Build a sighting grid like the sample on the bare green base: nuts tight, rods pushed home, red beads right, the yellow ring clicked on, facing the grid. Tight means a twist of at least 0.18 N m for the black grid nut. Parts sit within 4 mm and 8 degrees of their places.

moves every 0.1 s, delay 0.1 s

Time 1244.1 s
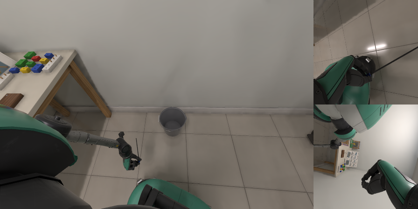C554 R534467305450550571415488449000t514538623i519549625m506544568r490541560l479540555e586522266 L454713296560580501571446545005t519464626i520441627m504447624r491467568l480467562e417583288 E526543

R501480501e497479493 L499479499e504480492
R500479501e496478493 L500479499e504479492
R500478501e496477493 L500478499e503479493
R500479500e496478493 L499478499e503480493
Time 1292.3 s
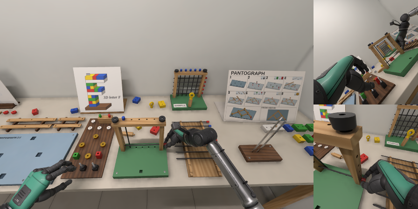C540 R514634340447584490500512599001t515536624i516559626m506545563r490543556l478542551e576605244 L427620300534566567469575442036t519484626i521433626m504433625r491467568l480467562e441594185 E500535

hold
R500499500t501506498i501494498
R501498500t499500500i500499500
Rt500499500i500501500
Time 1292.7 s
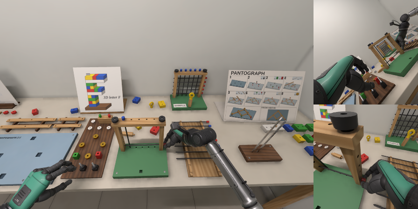C540 R514634340447584490500512599001t515536624i516559626m506545563r490543556l478542551e576606245 L427620300534566567469575442036t519484626i521433626m504433625r491467568l480467562e441594185 E500535

R501497500t500498500i500502500
R506490501i500502500
R514483502t500497500i499503500
R527483499502500499500t500496500i499503500m500498503r500498504l500499503
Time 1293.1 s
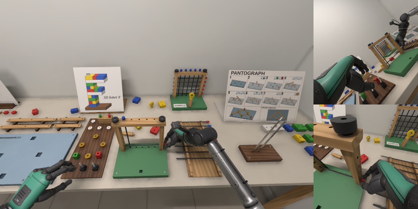C540 R515632341447584490500512599004t515534624i516561626m506545563r490543556l478542551e576605245 L427620300534566567469575442036t519484626i521433626m504433625r491467568l480467562e441594185 E500535

R539489494505500499500m500499504
R547496489507500499500m500499508r500498507l501498506
R551500487508499500500m500500504
R553502487508499499500l500500503
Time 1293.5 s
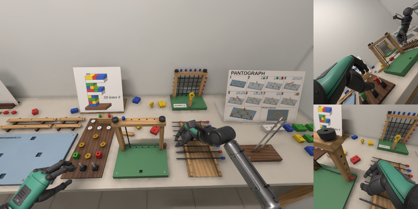C540 R530627339448585495500506600009t514530624i515564626m507544567r490541560l478540554e585603239 L427620300534566567469575442036t519484626i521433626m504433625r491467568l480467562e441594185 E500535

R553503487509500499500m500500502r500500502l500500502
R552503487509500499500i500499499m500501503r500500502l500500502
R552503487508500499500
R552502487508500499500m500500502r500500502e519483471
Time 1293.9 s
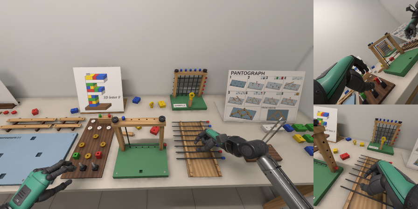C540 R551628334449586506500493600009t514530624i515564626m507544571r490541564l478539558e598598225 L427620300534566567469575442036t519484626i521433626m504433625r491467568l480467562e441594185 E500535

R552504487508500499500m499500502l501500501e515484472
R550507488508500499500e511486476
R545511489508500499500m500500502e506490481
R529515493
